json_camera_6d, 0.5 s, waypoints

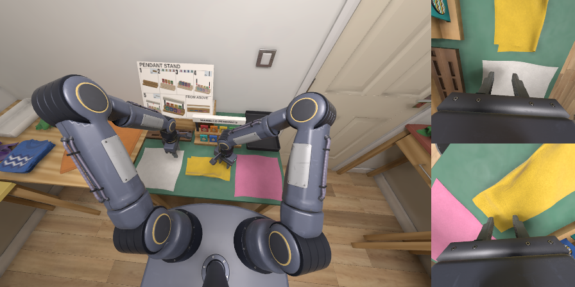R 47 112 790, 0 58 82, -79 -50 35, 42. L -210 46 778, 0 57 82, -9 82 -57, 39. Base. Head 5 55. Camera 758, 0 -57 -82
{"right": {"position": [0.047, 0.112, 0.790], "rotation": [-0.615, 0.643, -0.457, -0.789, -0.504, 0.352], "gripper": 0.042}, "left": {"position": [-0.210, 0.046, 0.778], "rotation": [0.996, 0.074, -0.050, -0.090, 0.817, -0.570], "gripper": 0.039}, "base": [0.000, 0.000, 0.000], "head": [0.089, 0.959]}

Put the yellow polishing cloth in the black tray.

{"right": {"position": [0.058, 0.102, 0.794], "rotation": [-0.945, 0.268, -0.189, -0.328, -0.776, 0.539], "gripper": 0.042}, "left": {"position": [-0.172, 0.058, 0.798], "rotation": [0.996, 0.074, -0.051, -0.090, 0.817, -0.570], "gripper": 0.039}, "base": [0.000, 0.000, 0.000], "head": [0.089, 0.958]}
